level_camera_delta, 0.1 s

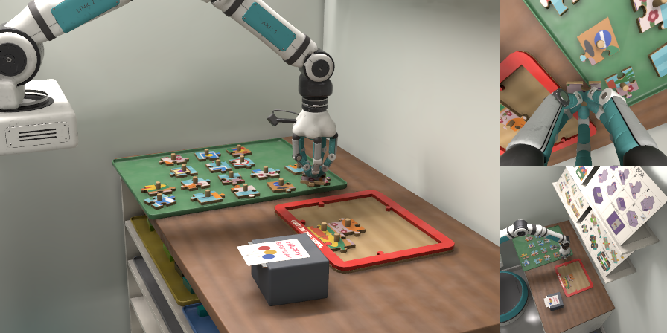R 146 597 1610, 0 100 0, 92 0 39, 6, tips 0 -9 146, 10 -3 146, 7 10 146, -7 10 147, -10 -3 146. Base. Camera 1423, 0 34 94, 100 0 0

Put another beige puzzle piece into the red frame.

R514500445499537501501t500517489i479507484m484481483r514479484l521508484
